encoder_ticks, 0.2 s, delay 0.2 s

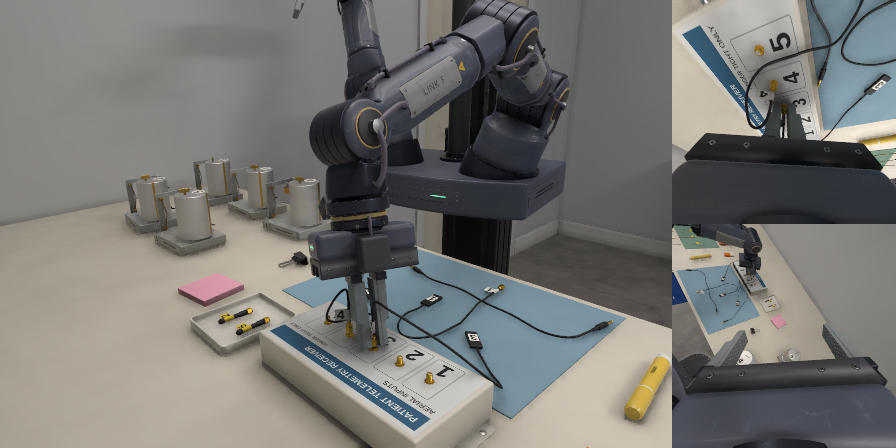R joints -20 -24 -8 107 1 52 121, 388 -205 471, 68 43 -59, 71 -58 40, 110. L joints 3 70 4 39 -40 66 69, 705 269 57, 14 22 -97, -84 54 0, 8. Torso joints 522. Camera 1085 553 346, -72 -62 -32, -65 76 -4
1821,1776,1959,3264,2055,2636,3425,110,2079,2849,2089,2494,1596,2794,2838,8,522

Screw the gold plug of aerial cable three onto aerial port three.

1821,1777,1960,3262,2055,2637,3426,110,2168,2783,2205,2618,1565,2669,2347,6,522
